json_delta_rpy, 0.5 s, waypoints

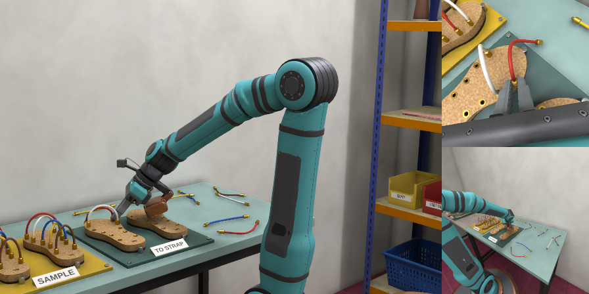R 540 196 53, 32 54 -78, 86 -50 1, 10. Camera -980 1003 627, 77 -61 -21, -62 -79 1

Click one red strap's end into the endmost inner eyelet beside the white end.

{"arm": {"position": {"x": -0.7, "y": -0.3, "z": 2.9}, "rotation": {"roll": 0.4, "pitch": -0.2, "yaw": 0.0}, "grip": 0.23}}
